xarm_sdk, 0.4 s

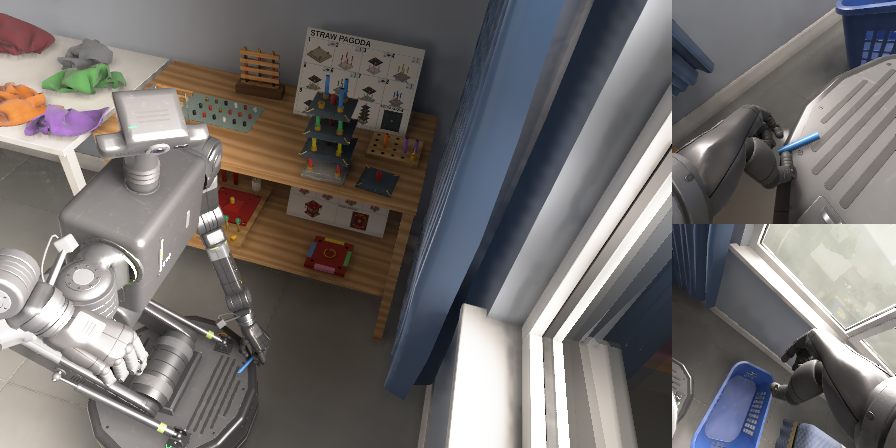R 207 -337 1030, 0 0 -100, 100 8 0, 23, tips 15 20 125, 15 73 125, 7 44 74, -10 40 66, -22 39 59. L 206 135 257, -11 -26 -96, -94 34 2, 13, tips 18 -27 106, 18 -66 107, 7 -44 74, -10 -40 66, -21 -39 59. Base. Camera 577 -651 1757, -12 70 -70, 97 25 8
right.set_servo_cartesian([206.5, -337.0, 1030.4, 179.9, 0.1, 94.8])
right.set_gripper_position(206)
right.move_thumb(14.7, 20.1, 124.8)
right.move_index(15.2, 73.3, 125.5)
right.move_middle(6.6, 43.6, 74.0)
right.move_ring(-10.2, 40.1, 65.7)
right.move_little(-21.6, 39.2, 59.3)
left.set_servo_cartesian([206.0, 135.5, 256.6, 179.0, -16.3, -109.5])
left.set_gripper_position(112)
left.move_thumb(17.6, -27.3, 106.0)
left.move_index(17.5, -66.2, 107.3)
left.move_middle(6.6, -43.8, 73.8)
left.move_ring(-10.1, -40.3, 65.7)
left.move_little(-20.9, -39.2, 59.5)
base.move(0.0, 0.0, 0.0)

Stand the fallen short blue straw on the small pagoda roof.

right.set_servo_cartesian([206.4, -337.0, 1030.3, 179.9, 0.1, 94.8])
right.set_gripper_position(207)
right.move_thumb(14.6, 20.2, 124.8)
right.move_index(15.1, 73.7, 125.4)
right.move_middle(6.6, 43.6, 74.1)
right.move_ring(-10.3, 40.0, 65.7)
right.move_little(-21.3, 39.2, 59.3)
left.set_servo_cartesian([205.1, 138.9, 259.6, 177.0, -24.8, -108.6])
left.move_thumb(17.6, -27.2, 106.0)
left.move_index(17.5, -66.3, 107.4)
left.move_middle(6.6, -44.0, 73.7)
left.move_ring(-10.2, -40.3, 65.2)
left.move_little(-21.3, -39.2, 59.2)
base.move(0.0, 0.1, 0.0)
